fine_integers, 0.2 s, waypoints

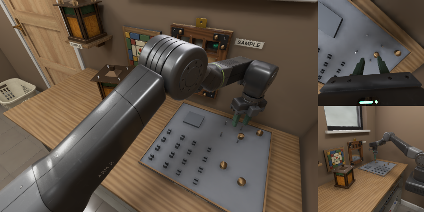R 744 -294 95, -1 1 -100, 64 -77 -1, 38. Base. Camera 187 -252 596, 64 40 -66, 51 -86 -3
74407,-29411,9548,-29432,-10721,58,3772,0,0,0

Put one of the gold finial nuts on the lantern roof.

74636,-32118,6507,-29485,-10806,-82,3772,2,40,2
